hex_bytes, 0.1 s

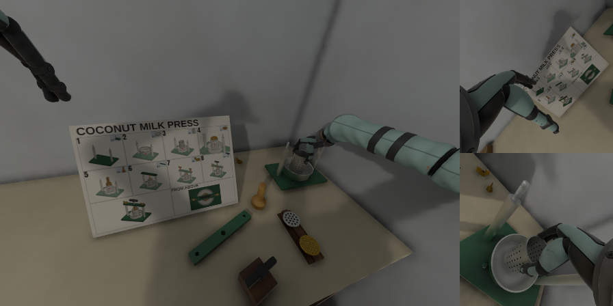R 311 352 502, 0 100 0, -30 0 95, 52, tips 13 8 104, 18 73 105, 3 72 105. L -201 60 150, 0 100 0, 20 0 -98, 81, tips 13 10 103, 18 -89 104, 3 -90 105. Base. Camera 451, 3 57 82, 100 -6 0

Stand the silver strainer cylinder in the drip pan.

802804820800800800882800800800800800800800800800800800800800800800000800800800800800800800800800800800800
